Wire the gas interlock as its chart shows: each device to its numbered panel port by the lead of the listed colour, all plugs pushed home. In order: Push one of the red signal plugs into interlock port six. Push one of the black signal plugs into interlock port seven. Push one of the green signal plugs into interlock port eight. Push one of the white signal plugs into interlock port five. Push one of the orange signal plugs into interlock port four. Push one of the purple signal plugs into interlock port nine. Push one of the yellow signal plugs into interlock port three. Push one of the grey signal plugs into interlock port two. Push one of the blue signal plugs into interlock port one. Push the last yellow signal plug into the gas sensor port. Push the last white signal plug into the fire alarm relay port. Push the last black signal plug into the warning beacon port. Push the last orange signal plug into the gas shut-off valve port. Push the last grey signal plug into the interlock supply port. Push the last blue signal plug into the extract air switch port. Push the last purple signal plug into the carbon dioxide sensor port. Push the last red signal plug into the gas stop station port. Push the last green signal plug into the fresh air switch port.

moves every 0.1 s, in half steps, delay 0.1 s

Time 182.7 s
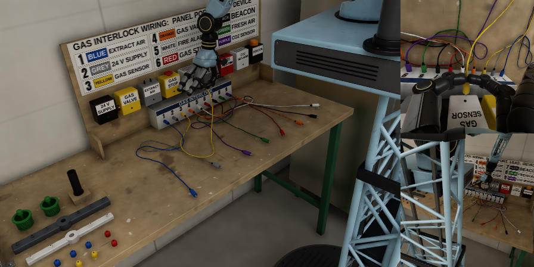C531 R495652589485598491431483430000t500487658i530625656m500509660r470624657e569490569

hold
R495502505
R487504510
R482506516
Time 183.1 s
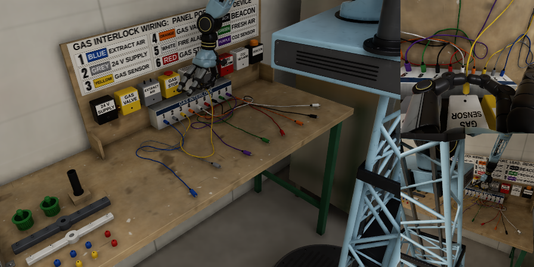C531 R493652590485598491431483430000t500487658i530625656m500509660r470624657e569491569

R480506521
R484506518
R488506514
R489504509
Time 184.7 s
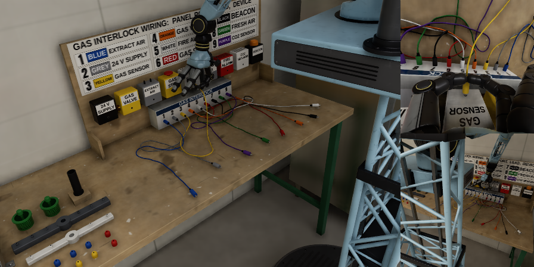C531 R488654595485598491431483430000t500487658i530625656m500509660r470624657e566497570

R496484498
R494488503i500502497r500500501
R495492507
R493494509i500503497r500501500
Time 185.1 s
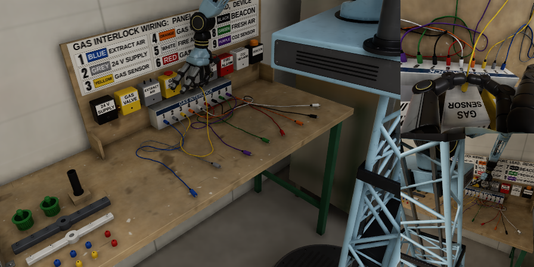C531 R487651594485598491431483430000t500486659i530625657m500509660r470625657e566494570

R491496511r500501499
R490496513i500504496
R488496514i500504496r500502498
hold
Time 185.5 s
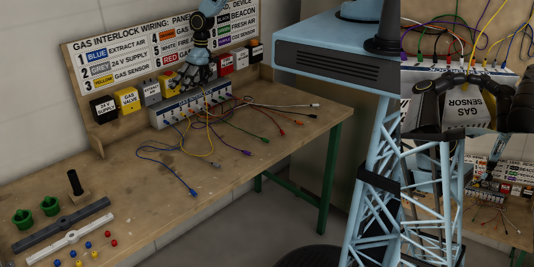C531 R487651596485598491431483430000t500486659i530625656m500509660r470624658e566495570

R493498507502500502500
hold
hold
R498498502
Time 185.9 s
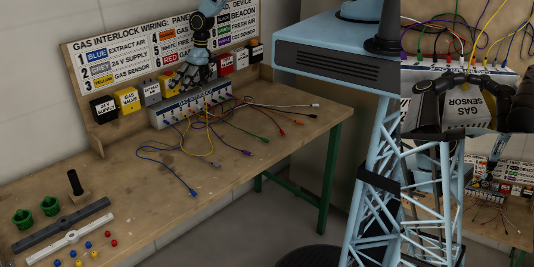C531 R486651596484598492430483430000t500486659i530627655m500509660r470626656e566495570

R502498498
R502498496
hold
Rr500502498
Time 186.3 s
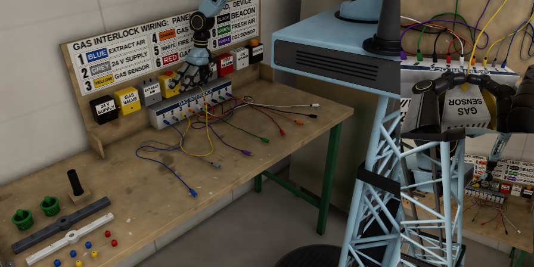C531 R486651595484598492431483430000t500486659i530627655m500509660r470626656e566494570

hold
Rt500503498i500501499m500497498r500501499
Rt500501499m500499499
Rt500499500i500501500m500501500r500499501
hold
Rt500498500m500502500
hold
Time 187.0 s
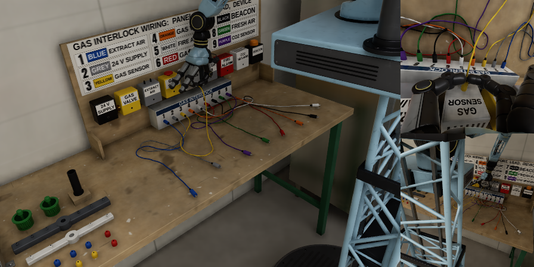C531 R486651595484598492431483430001t500485659i530626655m500510660r470626656e566494569

Rt500496500i500500501m500504500
Rt500495499i500499501m500506500
Rt500497499i500498502r500499501
hold
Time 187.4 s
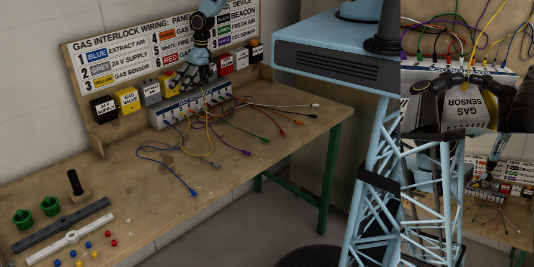C531 R486651595484598492431483430009t500482658i530626656m500514660r470626656e566494569

hold
hold
Ri500502498
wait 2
R500498500
R502496500
R513482492
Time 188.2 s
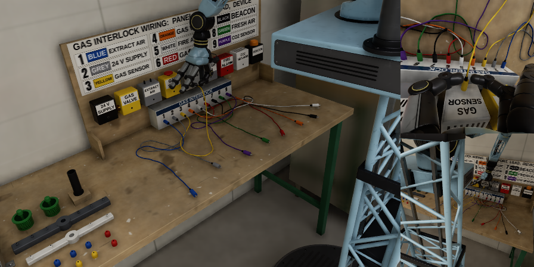C531 R486651595484598492431483430012t500481658i530623659m500517660r470625656e566494569

R526466483500504500500
R550454478500522500500
R574454479500542498500
R603462483502560498500
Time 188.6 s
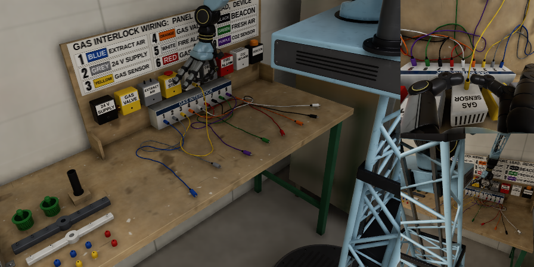C531 R494643592483598494424483438012t500481658i530623659m500517660r470625657e569485567

R622472489502570498500
R632484496502570496500
R637496501500566496500
R636508506500562496500
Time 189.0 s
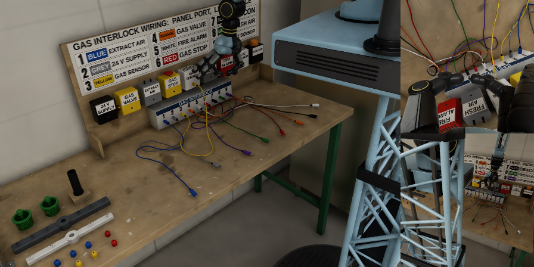C531 R520638590484599503403485482012t500481658i530623659m500517660r470625657e571467560

R636514508500560496500
R632518510502556496500
R632522510502556496500
R630526510500556496500
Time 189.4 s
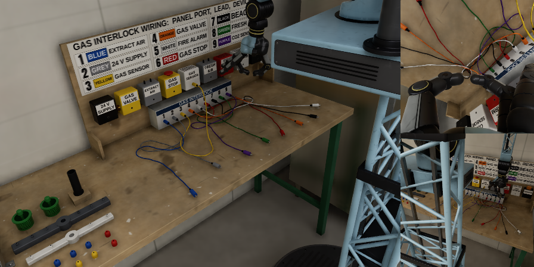C531 R548642593489599510404487525012t500481658i530623659m500517660r470625657e576462558

R630528512500556496500
R630532512500556496500
R628536511500556496500
R628540511500560496500
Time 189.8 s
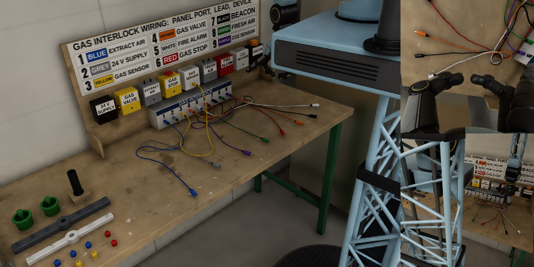C531 R580649596496599512426489566012t500481658i530623659m500517660r470625657e588467563

R626542511498564496500
R622546507498568496500
R615548504498572496500
R593546499498572496500
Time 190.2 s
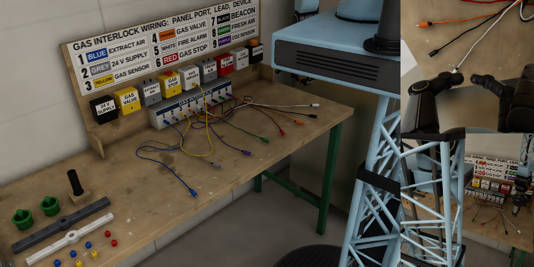C531 R603657597503599510461492592012t500481658i530623659m500517660r470625657e596473567

R568538496500564496500
R539530493500550496500
R519520492498536498500
R505510495500520498500
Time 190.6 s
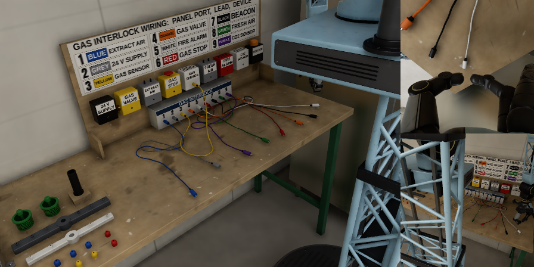C531 R616665596509599506503493600012t500481658i530623659m500517660r470625657e600482570

hold
hold
hold
hold
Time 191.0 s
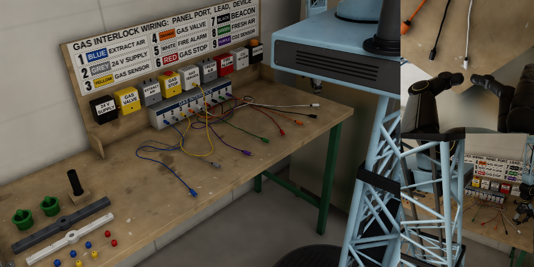C531 R617666596510599506509493599012t500481658i530623659m500517660r470625657e599484571

R496514500
R492530503
R490550503
R490560503
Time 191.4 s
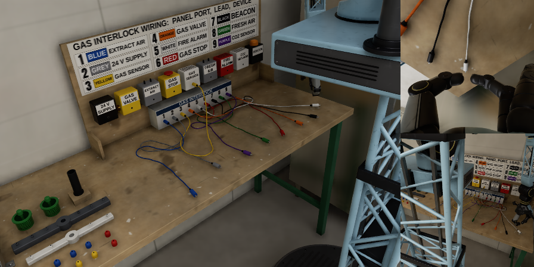C531 R616670596510599506508493599012t500481658i530623659m500517660r470625657e598487572

R492566501500502502500
R494560501
R498548500
R498532500502500500500
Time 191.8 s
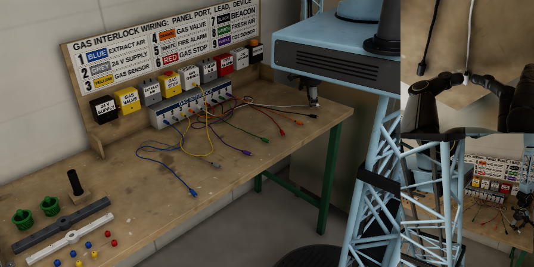C531 R614683597509599505509494599012t500481658i530623659m500517660r470625657e598499575

R498518500
R500508500
R500502500
hold
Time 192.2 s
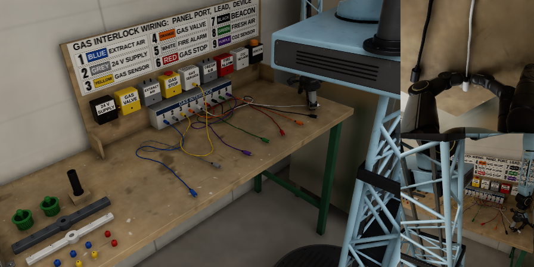C531 R614687597509599506509493599012t500481658i530623659m500517660r470625657e598504576

hold
Rt500504500i500502498m500497500
Rt500505500m500496500
Rt500505500m500496500
Rt500504500m500495500
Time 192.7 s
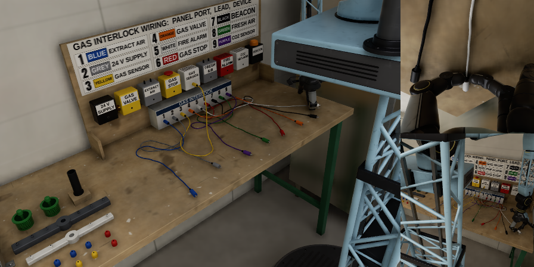C531 R614687597509599506509493599007t500484658i530622659m500514660r470625657e598504576

Rt500504500m500495500
Rt500504500
Rt500501499i500502498m500497498r500499501
Rt500505496i500499501m500489493r500496504
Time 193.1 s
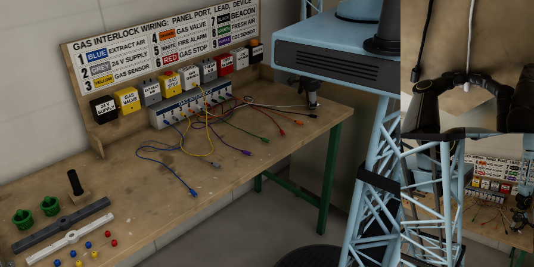C531 R614687597509599506509493599001t500487658i530622660m500511661r470625657e598504576

Rt500504497i500497502m500491495r500494505
Rt500503498m500495498
Ri500498501r500496503
Ri500495504r500495504
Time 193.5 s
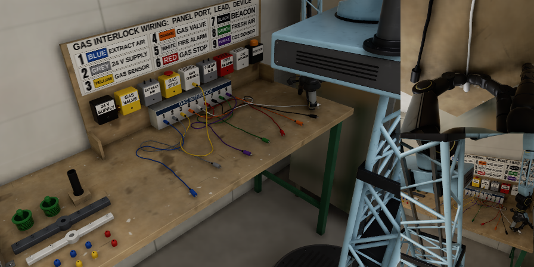C531 R614687597509599506509493599000t500487658i530618662m500510660r470619662e598504576

R500496500i500493505r500494504
R500492500r500494504
R500484500r500496503
R500474498i500497502m500495497r500496503
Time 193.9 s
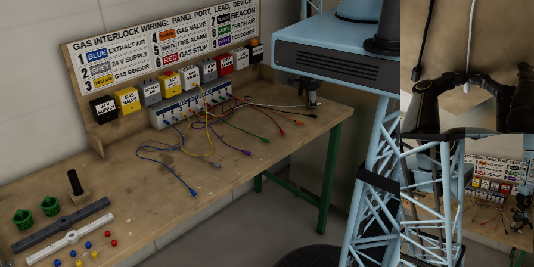C531 R614686597509599506509493599000t500487657i530612667m500510660r470613666e598503576

R500468498t500504498i500495503m500494497r500495503
R500466500i500494504m500493496r500495503
R500470500i500493504m500492496r500494503
R500478500t500505497i500493504r500493504
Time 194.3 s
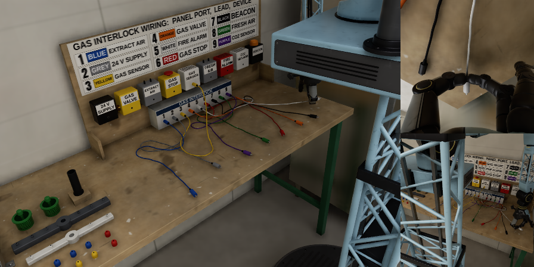C531 R614679597509599506509493599000t500487657i530607670m500510660r470608669e598497575

R500488500i500493504m500491495r500492505
Ri500493504r500492504
hold
Ri500495502r500496502
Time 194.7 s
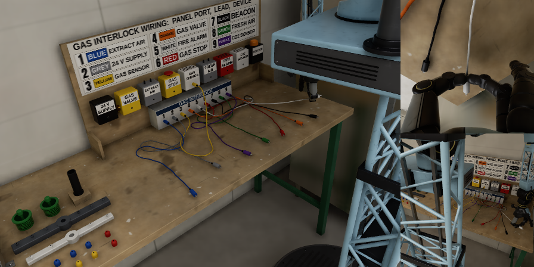C531 R614677597509599506509493599000t500487657i530599675m500509660r470599674e598494574

hold
Ri500512493r500512493
Ri500512493
Ri500512493r500512493
Ri500512492r500512492
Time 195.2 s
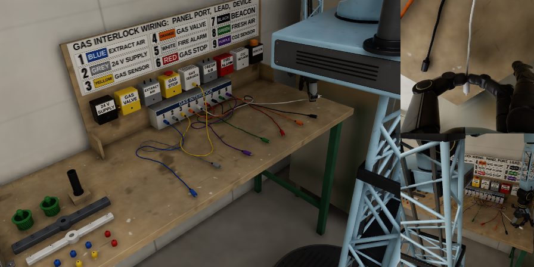C531 R614677597509599506509493599000t500487657i530606670m500509660r470606670e597494574

Ri500512492r500512492
Ri500511492r500511492
Ri500509493r500509493
Ri500507495r500507494
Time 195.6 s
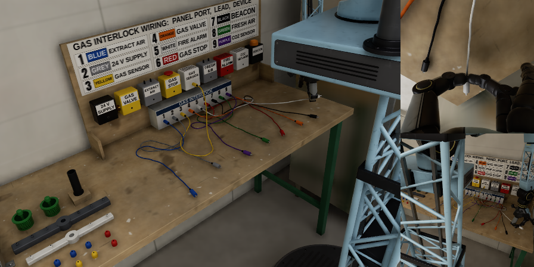C531 R614677597509599506509493599000t500487657i530618662m500509660r470619661e597494574

hold
hold
R496484500500488500500
R492470501502474500500
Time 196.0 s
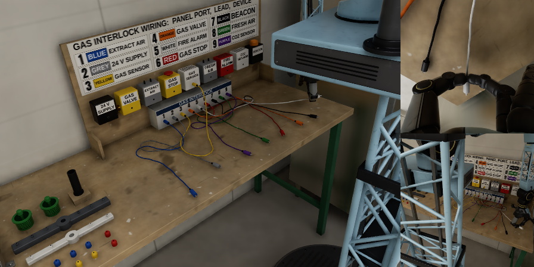C531 R614676597509599506506493600000t500487657i530624658m500509660r470625657e598493574

R482452502502460500500
R470444504500448498500
R455434508498438496500
R442432507496432497500
